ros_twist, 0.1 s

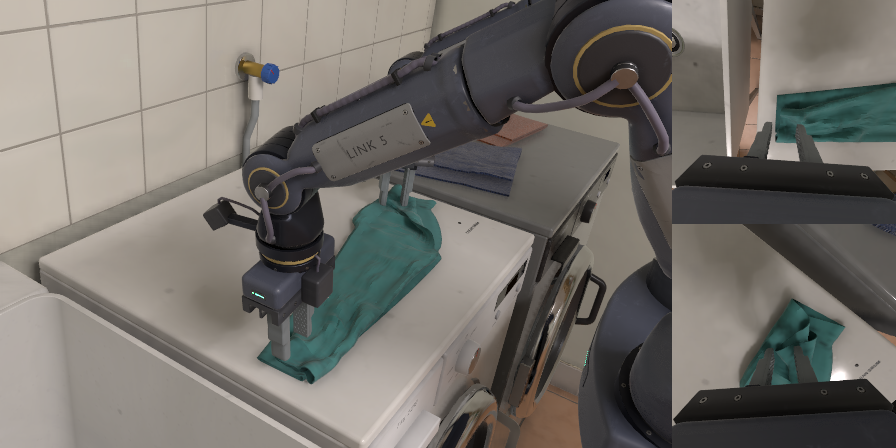R 569 -138 25, 0 0 -100, -80 -60 0, 28. L 478 324 51, 0 -13 -99, 0 -99 13, 34. Base. Camera 174 824 525, 41 -78 -48, -86 -51 10

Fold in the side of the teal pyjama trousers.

right_twist: {linear: {x: -0.015, y: -0.010, z: -0.004}, angular: {x: 0.00, y: 0.00, z: 0.00}}
right_gripper: {position: 0.020}
left_twist: {linear: {x: 0.000, y: 0.000, z: 0.000}, angular: {x: 0.00, y: 0.00, z: 0.00}}
left_gripper: {position: 0.034}
cmd_vel: {linear: {x: 0.000, y: 0.000}, angular: {z: 0.00}}
